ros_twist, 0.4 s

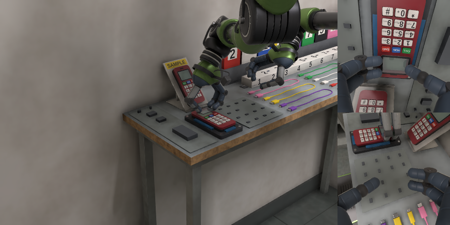R 411 -93 85, 31 65 -70, 95 -27 17, 44, tips 0 -31 129, 12 30 131, -12 30 131. L 449 76 30, 0 1 -100, 2 100 1, 35, tips 0 27 129, 12 -26 130, -12 -26 131. Base. Camera -349 811 534, 72 -54 -42, -61 -79 -3

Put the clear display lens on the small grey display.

right_twist: {linear: {x: 0.000, y: 0.000, z: 0.000}, angular: {x: 0.00, y: 0.00, z: 0.00}}
right_gripper: {position: 0.044}
right_thumb: {thumb_x: 0.000, thumb_y: 0.000, thumb_z: 0.000}
right_index: {index_x: 0.000, index_y: 0.000, index_z: 0.000}
right_middle: {middle_x: 0.000, middle_y: 0.000, middle_z: 0.000}
left_twist: {linear: {x: 0.001, y: -0.001, z: -0.008}, angular: {x: 0.00, y: 0.00, z: 0.00}}
left_gripper: {position: 0.036}
left_thumb: {thumb_x: 0.000, thumb_y: 0.009, thumb_z: 0.002}
left_index: {index_x: 0.000, index_y: -0.008, index_z: 0.001}
left_middle: {middle_x: 0.000, middle_y: -0.008, middle_z: 0.001}
cmd_vel: {linear: {x: 0.000, y: 0.000}, angular: {z: 0.000}}
